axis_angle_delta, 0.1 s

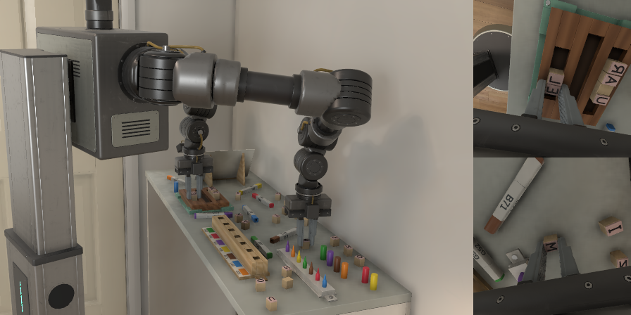R 453 -324 23, 0 -1 -100, 88 -47 0, 19. L 394 108 38, 1 0 -100, 95 -32 1, 21. Base. Camera -524 -1244 597, 60 75 -26, 78 -62 3

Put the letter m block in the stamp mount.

right rotation: -0.07 -0.53 -0.84 0.1; gripper: 0.8
left position: 0.0 0.0 0.0; gripper: 3.4
base: 0.0 0.0 0.0
